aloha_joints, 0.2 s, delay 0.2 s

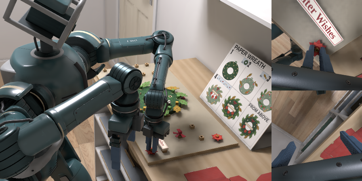R joints 127 57 -98 114 -61 103 -120, 363 -235 1150, 0 0 -100, 0 100 0, 110. L joints 93 40 -110 123 82 -74 -23, 351 132 882, 0 0 -100, 96 -28 0, 14. Torso joints 397. Base. Camera 606 -987 1778, -24 83 -50, 95 30 3
[1.619, 0.700, -1.916, 2.143, 1.430, -1.293, -0.397, 0.13, 2.223, 0.987, -1.709, 1.996, -1.073, 1.790, -2.101, 1.00, 0.397, 0.000, 0.000, 0.000]

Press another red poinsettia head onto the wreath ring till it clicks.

[1.658, 0.712, -1.881, 2.162, 1.484, -1.328, -0.403, 0.13, 2.223, 0.987, -1.709, 1.997, -1.072, 1.790, -2.101, 1.00, 0.397, 0.000, 0.000, 0.000]
